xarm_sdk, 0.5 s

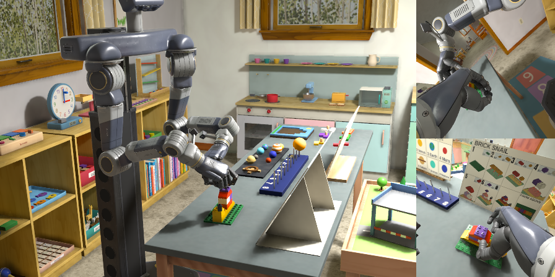R 453 -65 843, -9 43 -90, 95 31 5, 27, tips 16 18 107, 16 76 108, 6 44 73, -10 41 64, -21 39 58. L 318 52 805, 10 -28 -96, -10 95 -29, 7, tips 15 -37 123, 24 -58 124, 6 -59 124, -10 -43 56, -22 -42 51. Base. Camera 1317 -1365 1444, -56 79 -27, 82 57 -3
right.set_servo_cartesian([452.9, -65.4, 843.0, 176.5, -25.9, 109.8])
right.set_gripper_position(241)
right.move_thumb(16.3, 17.8, 106.5)
right.move_index(16.3, 76.1, 107.7)
right.move_middle(6.0, 44.0, 73.2)
right.move_ring(-9.8, 41.4, 63.6)
right.move_little(-21.3, 39.3, 58.4)
left.set_servo_cartesian([318.1, 51.6, 805.2, -163.1, 3.6, -173.0])
left.set_gripper_position(59)
left.move_thumb(15.3, -37.0, 123.2)
left.move_index(23.8, -58.4, 124.4)
left.move_middle(6.4, -58.8, 124.4)
left.move_ring(-10.5, -42.7, 55.8)
left.move_little(-22.0, -41.7, 50.9)
base.move(0.0, 0.0, 0.0)

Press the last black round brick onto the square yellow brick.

right.set_servo_cartesian([426.3, -169.1, 877.0, 171.3, -22.6, 111.7])
right.set_gripper_position(481)
right.move_thumb(17.2, -0.8, 124.3)
right.move_index(15.0, 94.0, 125.4)
right.move_middle(6.0, 44.1, 73.3)
right.move_ring(-9.8, 40.0, 66.1)
right.move_little(-21.4, 39.6, 59.0)
left.set_servo_cartesian([376.4, -51.2, 825.8, -157.3, 5.0, -180.9])
left.set_gripper_position(0)
left.move_thumb(16.3, -53.0, 117.2)
left.move_index(21.8, -50.4, 121.4)
left.move_middle(5.4, -50.8, 120.4)
left.move_ring(-10.7, -42.6, 55.6)
left.move_little(-21.5, -41.6, 50.9)
base.move(-0.1, 0.0, 0.0)
